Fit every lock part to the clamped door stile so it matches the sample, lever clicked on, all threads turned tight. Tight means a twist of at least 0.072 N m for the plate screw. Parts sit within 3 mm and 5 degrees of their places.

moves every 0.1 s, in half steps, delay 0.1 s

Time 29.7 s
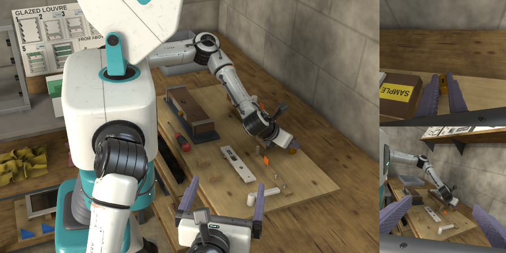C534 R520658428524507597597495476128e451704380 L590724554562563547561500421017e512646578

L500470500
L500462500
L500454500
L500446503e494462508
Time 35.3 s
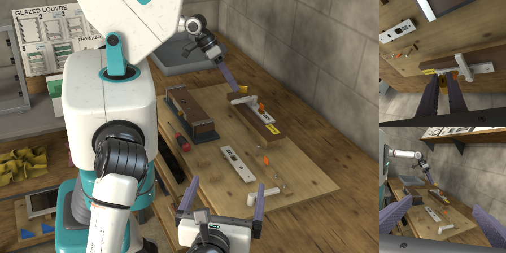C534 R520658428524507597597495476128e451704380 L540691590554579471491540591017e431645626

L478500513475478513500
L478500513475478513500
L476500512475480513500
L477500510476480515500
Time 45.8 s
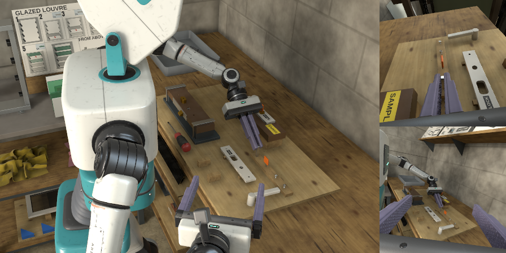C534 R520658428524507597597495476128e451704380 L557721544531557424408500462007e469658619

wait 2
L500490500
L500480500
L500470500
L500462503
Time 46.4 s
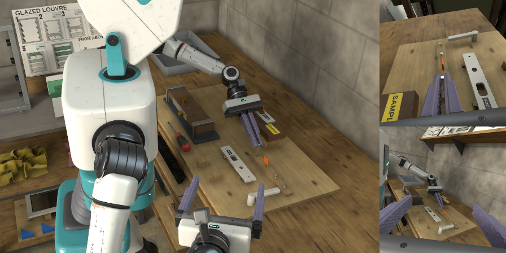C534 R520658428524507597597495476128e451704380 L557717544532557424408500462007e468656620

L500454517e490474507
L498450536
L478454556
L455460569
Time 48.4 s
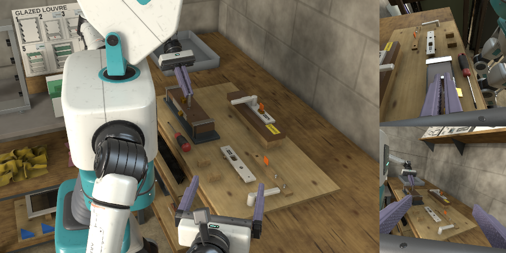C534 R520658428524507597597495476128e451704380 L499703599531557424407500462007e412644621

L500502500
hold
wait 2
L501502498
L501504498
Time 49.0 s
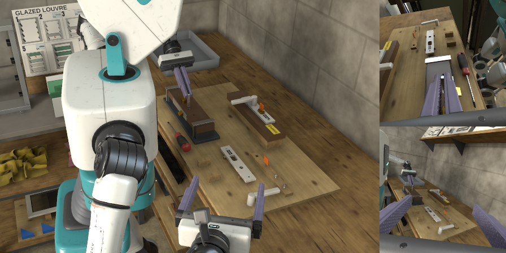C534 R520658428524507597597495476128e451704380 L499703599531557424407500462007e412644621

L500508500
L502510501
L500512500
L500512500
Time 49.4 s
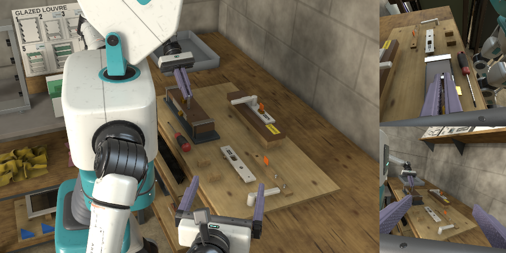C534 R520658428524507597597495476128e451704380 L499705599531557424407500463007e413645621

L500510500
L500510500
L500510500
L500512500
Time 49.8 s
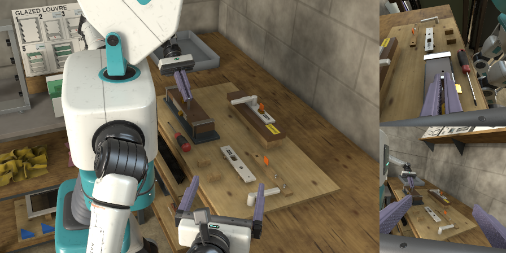C534 R520658428524507597597495476128e451704380 L499708599531557424407500463007e414645621

L500512500
L500510500
L500508500
L500508500
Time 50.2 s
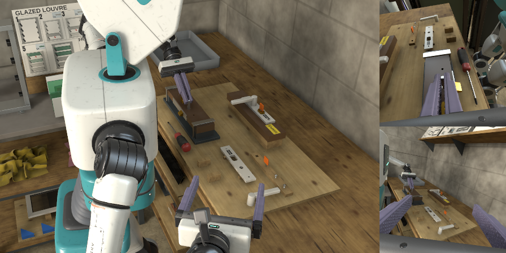C534 R520658428524507597597495476128e451704380 L499710599531557424407500463007e414645622

hold
L500502500
hold
hold
L500502500500500500513
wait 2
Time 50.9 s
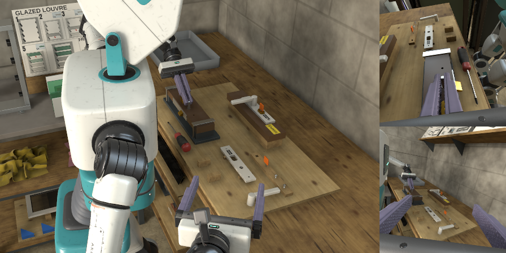C534 R520658428524507597597495476128e451704380 L499711599531557424407500463007e415645622

hold
hold
hold
hold
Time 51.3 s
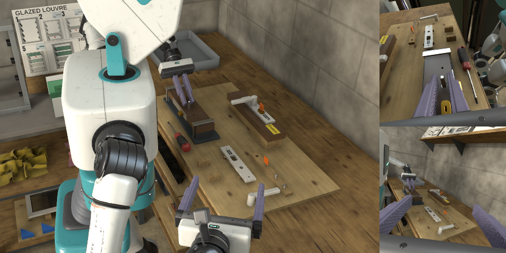C534 R520658428524507597597495476128e451704380 L499711599531557424407500463020e415645622

hold
hold
hold
hold
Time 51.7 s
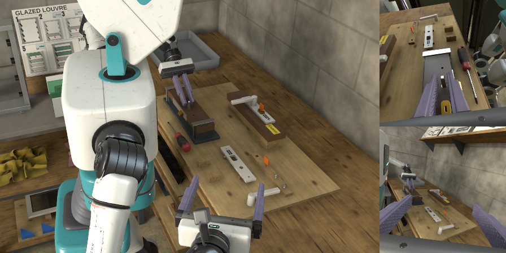C534 R520658428524507597597495476128e451704380 L499711599531557424407500463020e415645622

L498490506
L494478511
L494464515
L496456515
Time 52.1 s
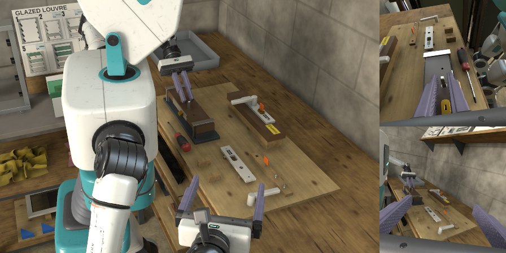C534 R520658428524507597597495476128e451704380 L498706601531557424407500462020e413644621

L509458494
L524464468
L539482442
L548498423500500500534
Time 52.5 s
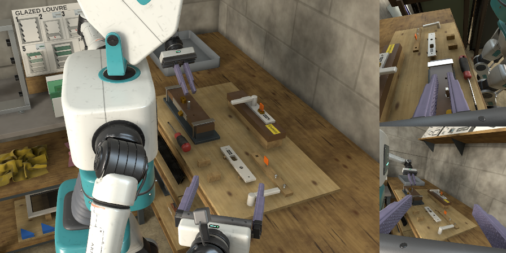C534 R520658428524507597597495476128e451704380 L503699595531557424407500463020e413644621

L553510417
L553516417
L552520419
L550524420
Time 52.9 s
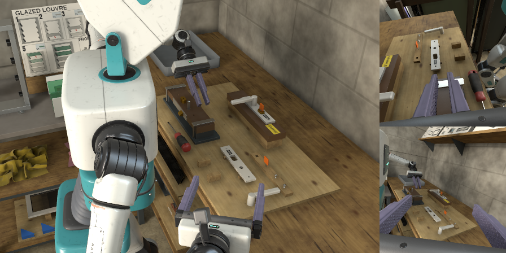C534 R520658428524507597597495476128e451704380 L517703574530558424407500463045e422645624

L549526419
L548530421
L549532422
L547536425e572512504
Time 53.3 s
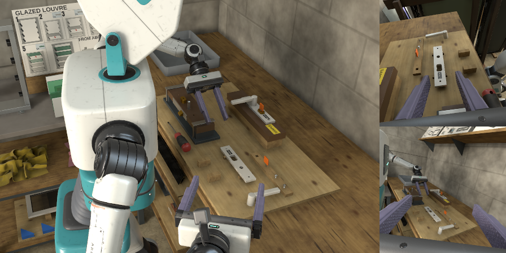C534 R520658428524507597597495476128e451704380 L527709559530557424407500463054e436649626

L540538430
L535538441
L524536458
L515528474
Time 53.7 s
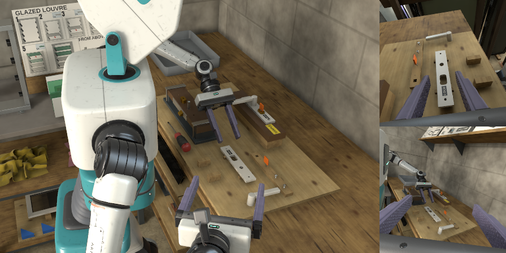C534 R520658428524507597597495476128e451703380 L534717545530557424407500463054e449652625

L507516488
hold
hold
L503506492
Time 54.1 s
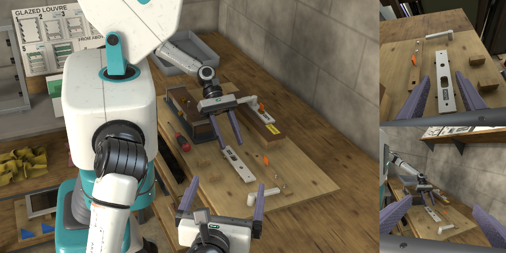C534 R520658428524507597597495476128e451703380 L535719544531557424407500462054e451653625

L507514480
L511522473
L511526468
L511524468
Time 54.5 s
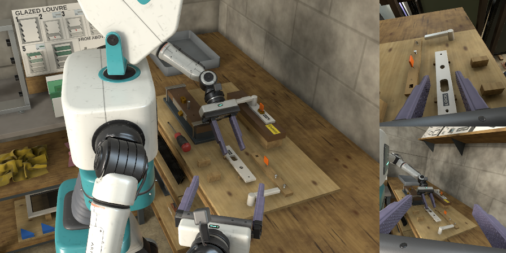C534 R520658428524507597597495476128e451703380 L538723538531557424407500463054e457655624

L509520472
L509516479
L508512486
L503506492
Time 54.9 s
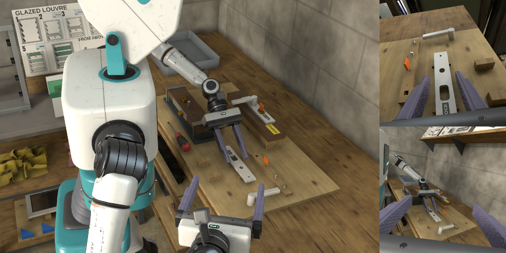C534 R520658428524507597597495476128e451703380 L540727533531557424407500463054e462658622

L501502496
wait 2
L500500500500500500460
L500500500500500500460
L500500500500500500460
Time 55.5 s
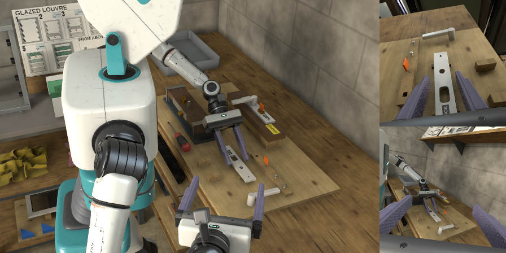C534 R520658428524507597597495476128e451703380 L540727533531557424407500463054e462658622

hold
L500500500500500500461
hold
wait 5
L500492500
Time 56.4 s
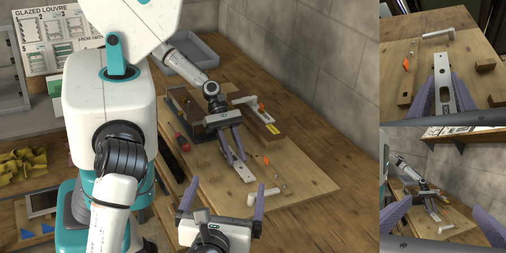C534 R520658428524507597597495476128e451703380 L540727533531557424407500463035e462658622

L503482502
L519468515
L535454529
L530446553
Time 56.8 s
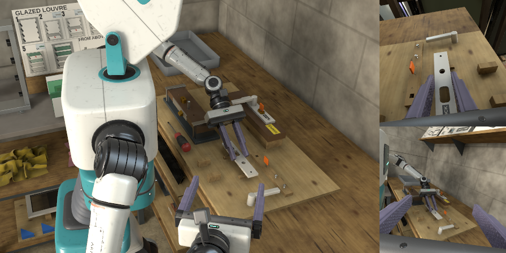C534 R520658428524507597597495476128e451703380 L545719538531558424407500463035e462655622

L513444575e472474511
L495446586
L481452588
L471460588
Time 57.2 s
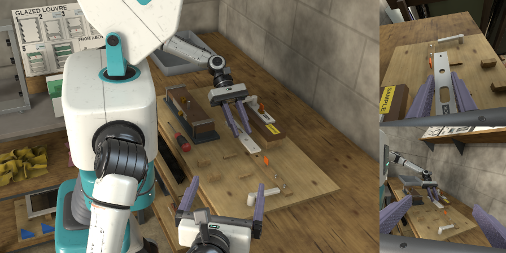C534 R520658428524507597597495476128e451704380 L542708557531557424407500462035e452651625

L464464588
L458468589
L454472588
L449476584
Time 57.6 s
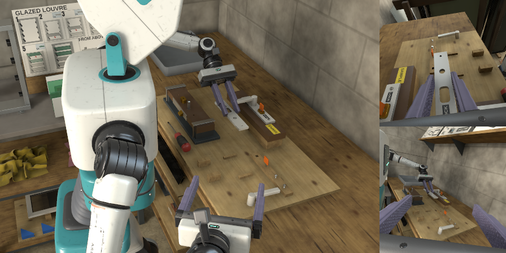C534 R520658428524507597597495476128e451704380 L534701574531557424407500462035e439648626

L443482582
L438486581
L435490579
L430496572
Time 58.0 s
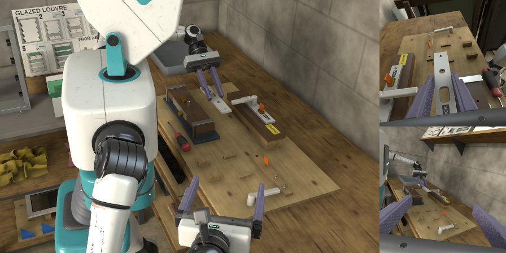C534 R520658428524507597597495476128e451704380 L520698592531557424407501462035e427646625

L425504566
L423514552
Re499500502 L427522537e457500487
L441524521
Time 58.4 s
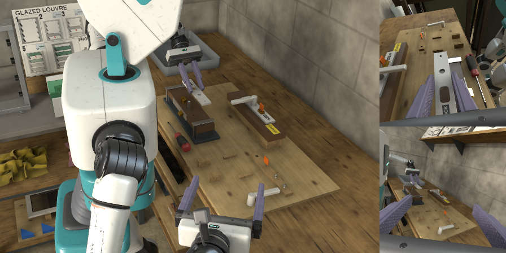C534 R520658428524507597597495476128e451704380 L503701604531557424407500462035e416645622

L460520507
L477514500
hold
L500500500
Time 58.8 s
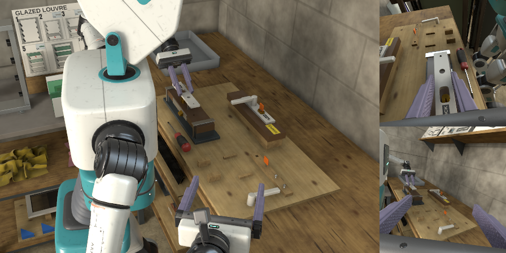C534 R520658428524507597597495476128e451704380 L497704605531557424407500463035e413645621

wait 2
L500504500
L500508500
L500510500
L500510500
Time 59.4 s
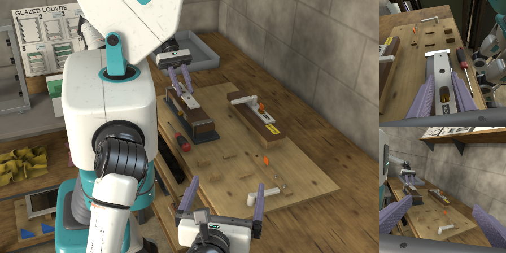C534 R520658428524507597597495476128e451704380 L497705605531557424407500463035e413645621

L500510500
L500512500
L500512500
L500510500
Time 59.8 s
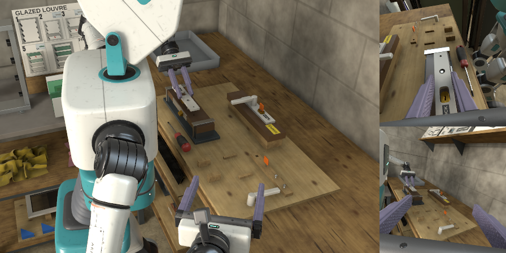C534 R520658428524507597597495476128e451704380 L497707605531557424407500462035e414645621

L500510500
L500510500
L500510500
L500512500
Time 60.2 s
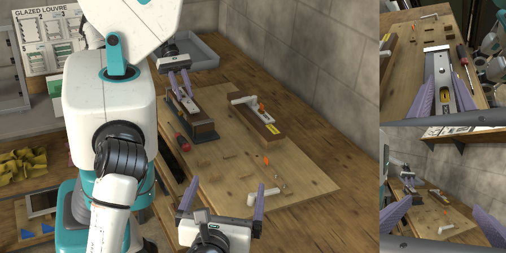C534 R520658428524507597597495476128e451704380 L497710605531557424407500463035e415645622

L500512500
L500510500
L500510500
L500510500
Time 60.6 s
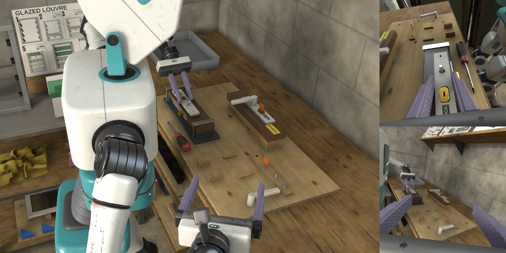C534 R520658428524507597597495476128e451704380 L497712605531557424407500463035e415645622

L500508500
hold
hold
L500502500500500500513
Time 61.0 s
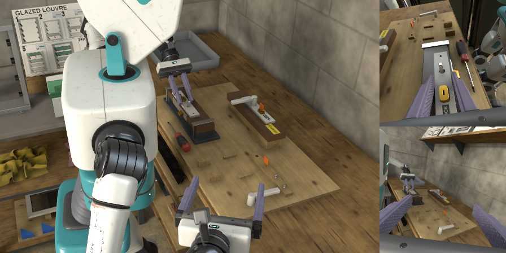C534 R520658428524507597597495476128e451704380 L497713605531557424407500463035e416645622

hold
hold
hold
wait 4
L499490504
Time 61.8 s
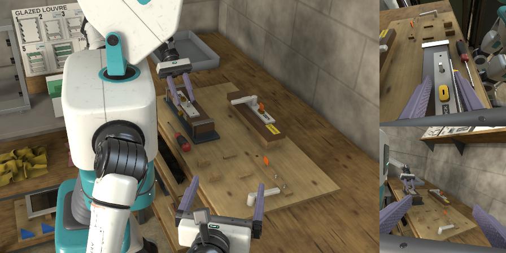C534 R520658428524507597597495476128e451704380 L497714605531557424407500463048e416645622

L497476510
L492464517
L494458515
L512458491
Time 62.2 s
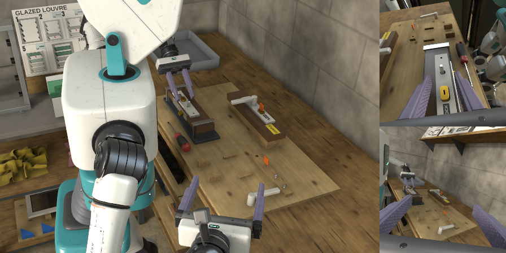C534 R520658428524507597597495476128e451704380 L496706608531557424407500462048e414645622

L532462464502502501479
L548474441509506502500
L556488427519510502500
L559496422526512502500
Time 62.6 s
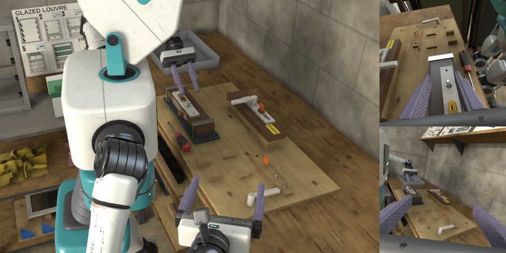C534 R520658428524507597597495476128e451704380 L504701598528562426406501465038e417645623

L560500420526512502500
L559502422526512502500
L558504424526514502500
L559506422526514502500
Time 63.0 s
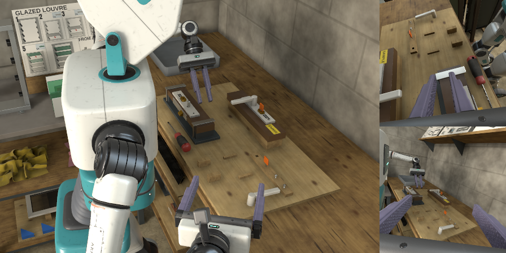C534 R520658428524507597597495476128e451704380 L517701581519577438403505476027e432646626

Re500500500 L559508422528512503500e607498501
L558508424529512502500
L560508425527514501500
L560512425526514502500
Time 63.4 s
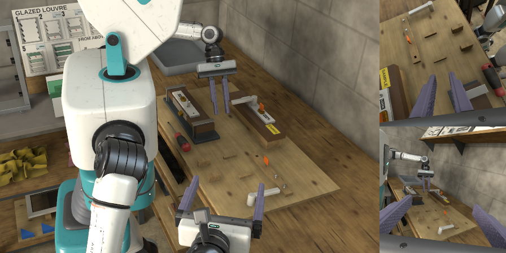C534 R520658428524507597597495476128e451704380 L531703563511589455401506488027e458645624

L560512425528512503500
L558512424528512503500
L558512424527514501500e618480424
L560516425527514501500e610478411
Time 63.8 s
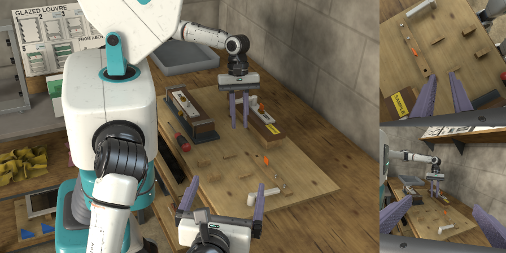C534 R520658428524507597597495476128e451704380 L544706547504596474400504500027e487642610

L560516425526514502500e604482396
L560518425526514502500e590484388
L560520425524512501500
L554524428517508500500
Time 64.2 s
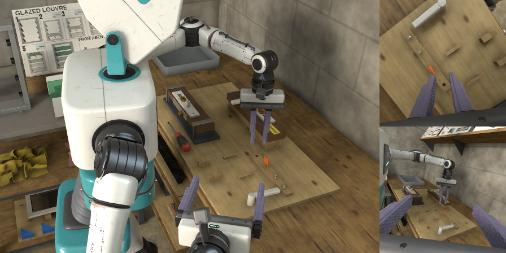C534 R520658428524507597597495476128e451704380 L560710528500600496401500512027e508639585

L547530435508504499500
L535530454
L521528473
L510518487498502499500
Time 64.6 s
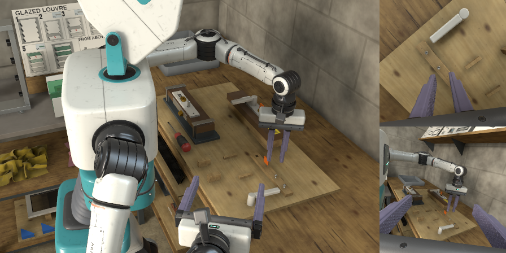C534 R520658428524507597597495476128e451704380 L568716518499600500401499513027e515643570

hold
hold
hold
L499510502
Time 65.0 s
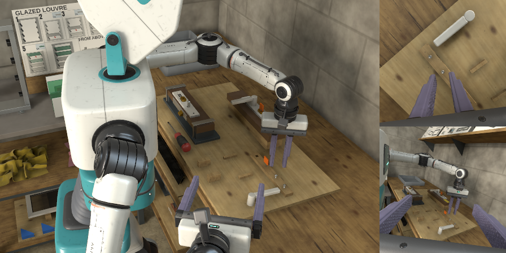C534 R520658428524507597597495476128e451704380 L568717517500600500401500514027e515643570

L500520500
L500528500
L500532500
L499532502
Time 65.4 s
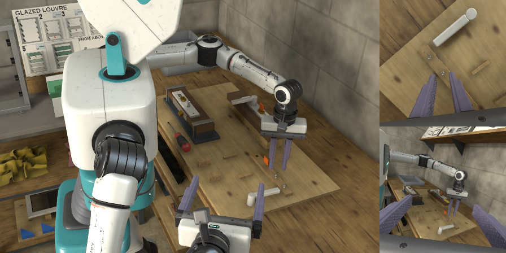C534 R520658428524507597597495476128e451704380 L568723517500600500401500514027e515646569

L500528500
L500520500
L498514499
L500508500
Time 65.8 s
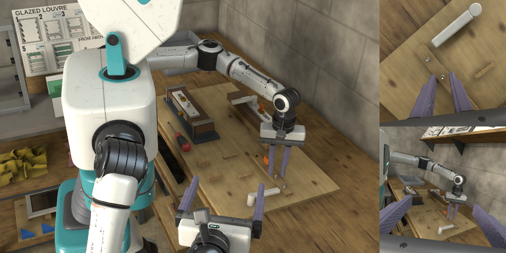C534 R520658428524507597597495476128e451704380 L568727517500600500401500514027e515649569

L500504500
L500502500
hold
L500500500500500500473
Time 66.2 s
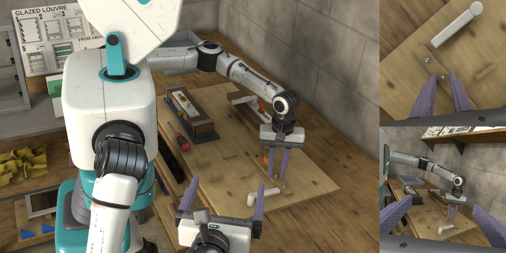C534 R520658428524507597597495476128e451704380 L568728517500600500401500514027e515649569

hold
hold
hold
hold
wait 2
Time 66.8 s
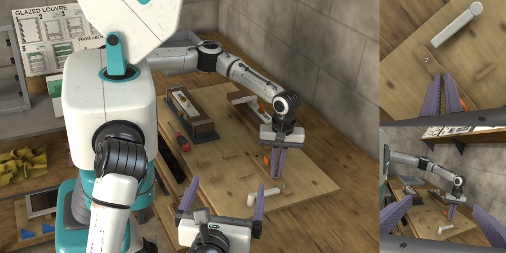C534 R520658428524507597597495476128e451704380 L568728517500600500401500514008e515649569

hold
L500490500
L500480500
L500470500e502476501
L498464503
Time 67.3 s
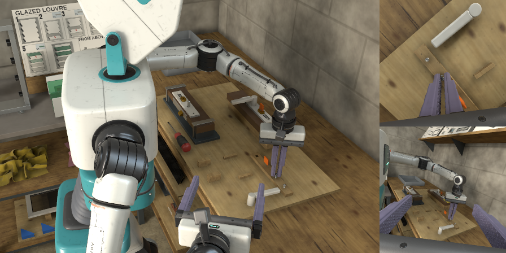C534 R520658428524507597597495476128e451704380 L568725517500600500401500514008e515647570

L490452517
L476444535
L460446555
L448454571
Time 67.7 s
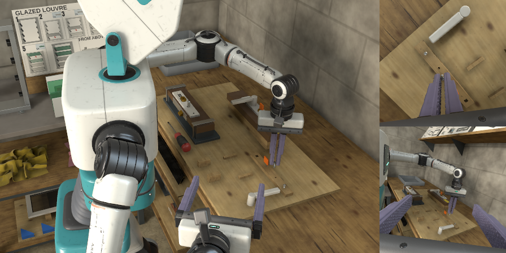C534 R520658428524507597597495476128e451704380 L564714523500600500401500514008e511640579

L442462579
L440470582e447480583
L439476584e440482580
L438478586e432486576
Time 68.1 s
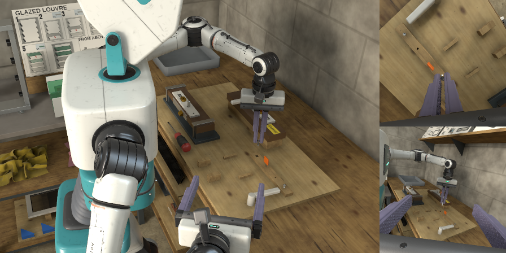C534 R520658428524507597597495476128e451704380 L551706540501600500401501514008e499636599

L438480588
L439482587
L438484586
L438486586
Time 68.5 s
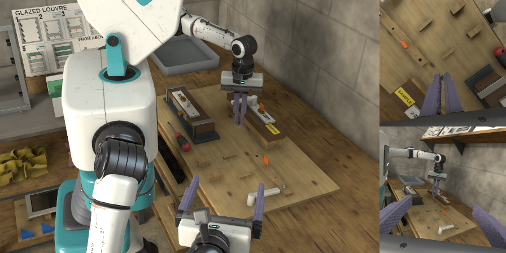C534 R520658428524507597597495476128e451704379 L535701562501600500401501514008e481636614

L439488587
L439490587
L439492587
L439494587e405508526
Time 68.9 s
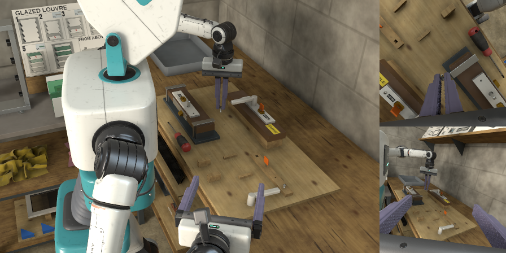C534 R520658428524507597597495476128e451704379 L523699578501600500401501514008e459639623

L439498587
L438498586
L436502587
L439504587
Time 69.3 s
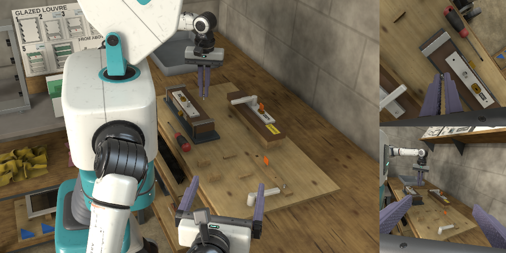C534 R520658428524507597597495476128e451704380 L507698600500600499401500514008e437643626

L439508587
L440514585
L444522578
L452530567
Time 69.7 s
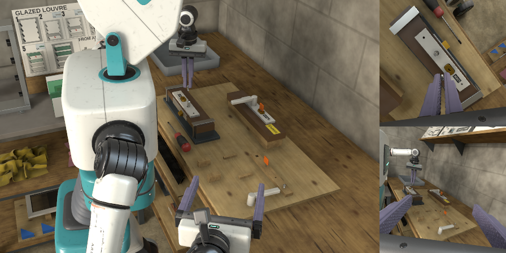C534 R520658428524507597597495476128e451704380 L495701617500600499401500514008e420648623

L468534546
L482534527
L493520512
hold
